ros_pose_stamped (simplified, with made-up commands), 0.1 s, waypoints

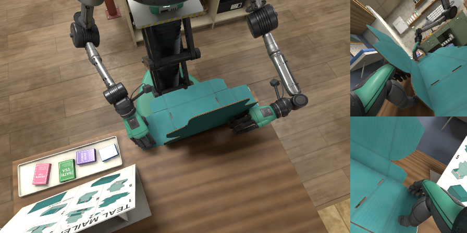R 445 -216 818, 3 24 -97, 100 4 4, 70, tips 16 4 124, 21 89 126, 4 87 125, -12 90 121, -27 91 109. L 526 123 850, 0 -58 -81, 1 81 -58, 55, tips 15 -12 124, 21 -81 126, 4 -82 125, -12 -83 122, -27 -84 110. Base. Camera 700 -198 1598, -35 12 -93, 32 95 1
right_pose: {position: {x: 0.4453, y: -0.2156, z: 0.8185}, orientation: {x: -0.687, y: -0.716, z: -0.097, w: 0.074}}
right_gripper: {position: 0.0695}
right_thumb: {thumb_x: 0.0155, thumb_y: 0.0037, thumb_z: 0.1239}
right_index: {index_x: 0.0210, index_y: 0.0888, index_z: 0.1257}
right_middle: {middle_x: 0.0043, middle_y: 0.0875, middle_z: 0.1245}
right_ring: {ring_x: -0.0119, ring_y: 0.0896, ring_z: 0.1212}
right_little: {little_x: -0.0275, little_y: 0.0913, little_z: 0.1085}
left_pose: {position: {x: 0.5259, y: 0.1226, z: 0.8498}, orientation: {x: 0.003, y: 0.953, z: -0.304, w: 0.001}}
left_gripper: {position: 0.0547}
left_thumb: {thumb_x: 0.0152, thumb_y: -0.0119, thumb_z: 0.1242}
left_index: {index_x: 0.0214, index_y: -0.0814, index_z: 0.1256}
left_middle: {middle_x: 0.0041, middle_y: -0.0817, middle_z: 0.1251}
left_ring: {ring_x: -0.0123, ring_y: -0.0826, ring_z: 0.1216}
left_little: {little_x: -0.0274, little_y: -0.0845, little_z: 0.1095}
base: {forward: 0.0000, left: 0.0000, turn_left: 0.000}

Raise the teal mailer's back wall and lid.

right_pose: {position: {x: 0.4425, y: -0.2145, z: 0.8067}, orientation: {x: -0.687, y: -0.716, z: -0.093, w: 0.081}}
right_gripper: {position: 0.0682}
right_thumb: {thumb_x: 0.0154, thumb_y: 0.0050, thumb_z: 0.1242}
right_index: {index_x: 0.0209, index_y: 0.0891, index_z: 0.1257}
right_middle: {middle_x: 0.0045, middle_y: 0.0885, middle_z: 0.1258}
right_ring: {ring_x: -0.0128, ring_y: 0.0905, ring_z: 0.1209}
right_little: {little_x: -0.0274, little_y: 0.0913, little_z: 0.1085}
left_pose: {position: {x: 0.5308, y: 0.1263, z: 0.8455}, orientation: {x: -0.053, y: 0.952, z: -0.302, w: -0.017}}
left_gripper: {position: 0.0638}
left_thumb: {thumb_x: 0.0152, thumb_y: -0.0059, thumb_z: 0.1242}
left_index: {index_x: 0.0214, index_y: -0.0874, index_z: 0.1256}
left_middle: {middle_x: 0.0041, middle_y: -0.0877, middle_z: 0.1251}
left_ring: {ring_x: -0.0123, ring_y: -0.0876, ring_z: 0.1216}
left_little: {little_x: -0.0274, little_y: -0.0865, little_z: 0.1095}
base: {forward: 0.0003, left: -0.0004, turn_left: 0.000}
